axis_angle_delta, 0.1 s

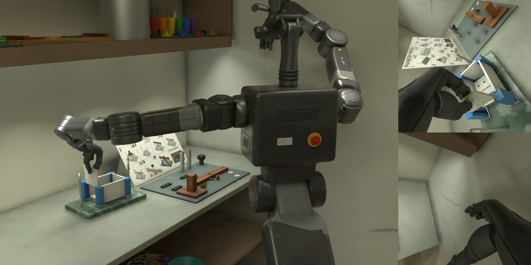R 565 -114 1408, 0 0 -100, 100 0 0, 96, tips 15 -12 123, 21 106 124, 4 106 125, -13 107 122, -28 104 102. L 253 670 979, 21 12 -97, -65 76 -4, 0, tips 15 -39 124, 25 -54 126, 7 -55 125, -10 -43 56, -22 -42 51. Base. Camera -1399 559 1515, 96 -18 -24, -18 -98 -1

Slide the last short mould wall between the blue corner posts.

right position: 0.0 0.0 0.0
left position: 0.0 0.1 -0.3; rotation: 0.73 -0.66 -0.18 0.1; gripper: 0.0; thumb: 0.3 -2.1 -0.9; index: -0.4 1.0 -0.4; middle: -0.2 0.9 -0.5; ring: 0.0 0.0 0.0; little: 0.0 0.0 0.0
base: 0.0 0.0 0.0
